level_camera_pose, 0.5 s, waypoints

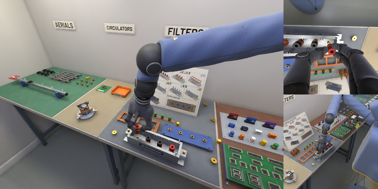R -22 473 408, -13 98 12, -89 -17 42, 12, tips 0 -19 177, 15 12 178, -15 18 177. Camera 577, 0 57 82, 100 0 0
R495618352487598512411483542012t500500500i500500500m500500500

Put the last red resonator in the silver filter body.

R495626352489599511411485542000t500505498i500496499m500496499
